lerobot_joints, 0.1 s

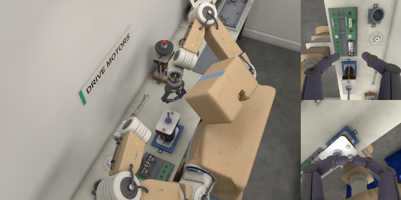R joints 131 20 -103 129 -67 29 -28, 278 -152 263, 0 -1 -100, -65 -76 1, 7, tips 0 -13 130, 0 11 130. L joints 144 31 -112 127 -69 40 5, 296 217 316, 0 0 -100, 100 1 0, 46, tips 0 31 146, 0 -31 146. Torso joints 489. Base. Camera 3 551 1388, 28 -48 -83, -89 -45 -4
{"right_j1.pos": 130.9, "right_j2.pos": 19.8, "right_j3.pos": -103.3, "right_j4.pos": 129.4, "right_j5.pos": -66.8, "right_j6.pos": 28.8, "right_j7.pos": -28.1, "right_grip.pos": 6, "right_thumb_x.pos": 0.0, "right_thumb_y.pos": -13.1, "right_thumb_z.pos": 130.0, "right_index_x.pos": 0.0, "right_index_y.pos": 10.8, "right_index_z.pos": 130.4, "left_j1.pos": 144.1, "left_j2.pos": 31.4, "left_j3.pos": -112.0, "left_j4.pos": 126.6, "left_j5.pos": -68.7, "left_j6.pos": 39.5, "left_j7.pos": 4.7, "left_grip.pos": 36, "left_thumb_x.pos": 0.0, "left_thumb_y.pos": 31.5, "left_thumb_z.pos": 145.7, "left_index_x.pos": 0.0, "left_index_y.pos": -31.1, "left_index_z.pos": 146.4, "t1.pos": 488.7, "forward.pos": 0.0, "left.pos": 0.0, "turn_left.pos": 0.0}

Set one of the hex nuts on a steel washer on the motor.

{"right_j1.pos": 130.6, "right_j2.pos": 8.0, "right_j3.pos": -99.6, "right_j4.pos": 119.8, "right_j5.pos": -66.1, "right_j6.pos": 31.5, "right_j7.pos": -28.9, "right_grip.pos": 0, "right_thumb_x.pos": 0.0, "right_thumb_y.pos": -10.8, "right_thumb_z.pos": 128.3, "right_index_x.pos": 0.0, "right_index_y.pos": 6.1, "right_index_z.pos": 128.1, "left_j1.pos": 144.1, "left_j2.pos": 31.5, "left_j3.pos": -112.0, "left_j4.pos": 126.6, "left_j5.pos": -68.7, "left_j6.pos": 39.5, "left_j7.pos": 4.7, "left_grip.pos": 37, "left_thumb_x.pos": 0.0, "left_thumb_y.pos": 31.4, "left_thumb_z.pos": 145.6, "left_index_x.pos": 0.0, "left_index_y.pos": -31.2, "left_index_z.pos": 146.3, "t1.pos": 488.6, "forward.pos": 0.0, "left.pos": 0.2, "turn_left.pos": 0.0}
